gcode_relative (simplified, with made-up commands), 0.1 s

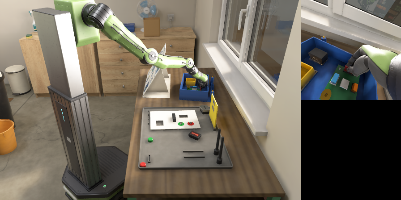R 630 -452 70, 20 15 -97, 53 -85 -2, 0, tips 16 40 124, 24 53 125, 6 53 124, -10 43 55. Base. Camera -696 -1244 825, 63 60 -49, 68 -73 -2

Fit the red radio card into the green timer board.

G91 G1 X-0.2 Y-0.7 Z-0.1 A0.0 B-0.8 C0.2 S0.0
